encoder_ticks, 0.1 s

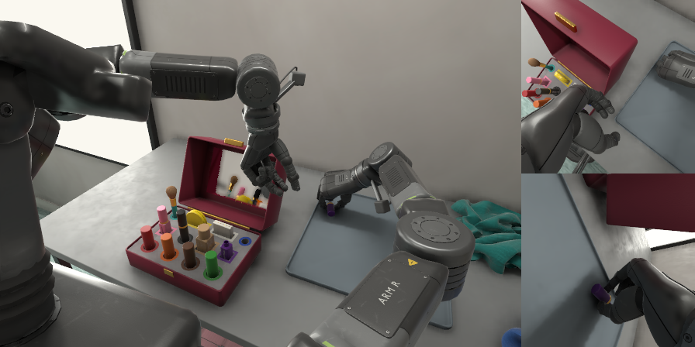R joints 103 30 -97 44 135 -67 -108, 709 -202 20, 39 9 -91, -22 97 0, 7, tips 15 30 124, 15 62 126, 7 43 74, -10 40 66, -21 40 59. L joints 140 -1 -108 74 125 -80 135, 503 -127 201, -12 -60 -79, -40 -70 59, 32, tips 15 -23 124, 24 -70 125, 7 -70 126, -10 -40 66, -21 -39 60. Torso joints 145. Base. Camera -7 -254 559, 80 29 -53, 34 -94 0
3219,2388,950,2545,3587,1284,825,7,15,30,124,15,62,126,7,43,74,-10,40,66,-21,40,59,3646,2034,823,2885,3465,1143,3580,32,15,-23,124,24,-70,125,7,-70,126,-10,-40,66,-21,-39,60,145,0,0,2048

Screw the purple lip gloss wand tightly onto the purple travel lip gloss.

3219,2388,949,2544,3586,1284,824,0,16,39,121,17,51,122,7,43,71,-10,40,63,-21,40,56,3646,2034,823,2884,3466,1142,3580,32,15,-23,124,24,-70,125,7,-70,126,-10,-40,66,-21,-39,59,145,0,0,2048
